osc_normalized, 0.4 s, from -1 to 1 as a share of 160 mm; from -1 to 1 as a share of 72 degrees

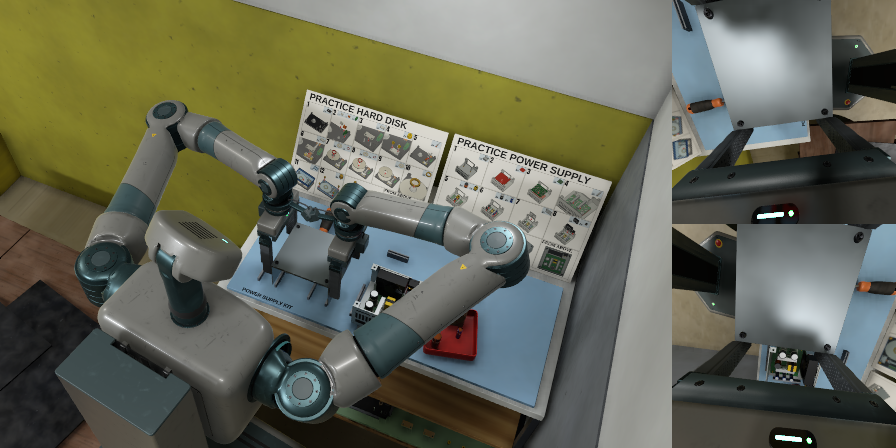R 457 -103 172, 0 0 -100, 99 13 0, 118. L 433 70 172, 0 0 -100, -99 -13 0, 118. Base. Camera -365 -507 1496, 55 29 -78, 51 -86 4

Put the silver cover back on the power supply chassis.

[0.184, -0.528, 0.049, 0.000, 0.000, 0.000, -0.84, 0.186, -0.526, 0.050, 0.000, 0.000, 0.000, -0.84, 0.000, 0.000, 0.000]
